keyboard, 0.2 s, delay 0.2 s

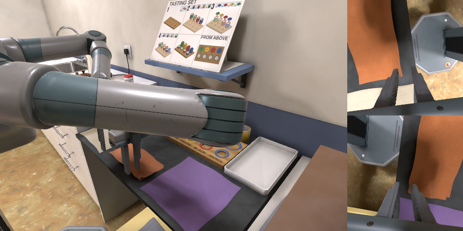R -172 494 570, -6 100 -6, 72 8 68, 30. L -302 494 712, -7 100 -6, -73 -9 -68, 30. Base. Camera 1331, -2 45 89, 100 4 0

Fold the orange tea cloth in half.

R> a3 r6 w13 e5 z6 L> a5 r8 w13 i1 l1 z26
